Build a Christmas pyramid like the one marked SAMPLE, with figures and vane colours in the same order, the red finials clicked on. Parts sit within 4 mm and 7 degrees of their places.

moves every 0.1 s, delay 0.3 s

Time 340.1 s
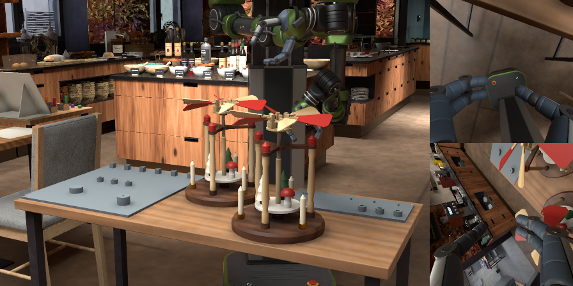C512 R531517654425562477561578510050t500466646i512533647m488533647e548506747 L576605757491599486404495529040t500529629i512472631m488472630e620590834

hold
hold
hold
hold
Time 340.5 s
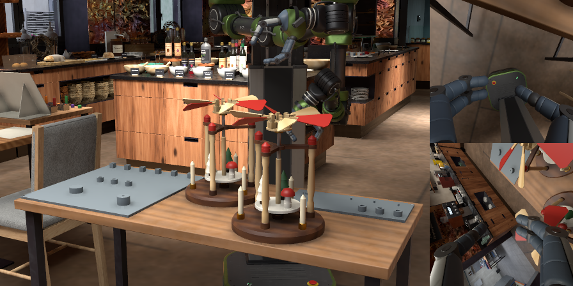C512 R531517654425562477561578510050t500466646i512533647m488533647e548506747 L576605757491599486404495529040t500529629i512472631m488472630e620590834

hold
hold
hold
hold
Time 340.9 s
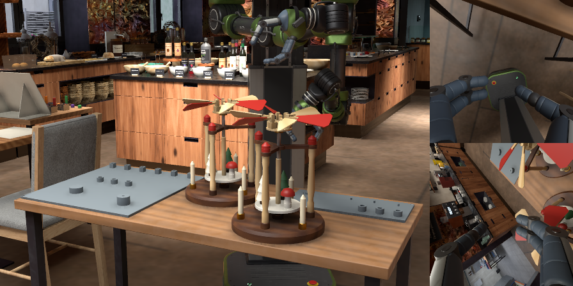C512 R531517654425562477561578510050t500466646i512533647m488533647e548506747 L576605757491599486404495529040t500529629i512472631m488472630e620590834

done
